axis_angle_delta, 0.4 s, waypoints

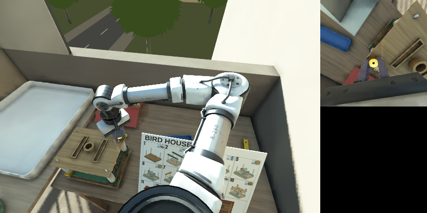R 572 209 173, 0 1 -100, -73 68 0, 23. Base. Camera 250 7 719, 68 6 -73, 9 -100 0

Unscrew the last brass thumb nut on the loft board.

position: 0.0 0.0 0.0; rotation: 0.01 0.00 1.00 3.2; gripper: 3.3
base: 0.0 0.0 0.0
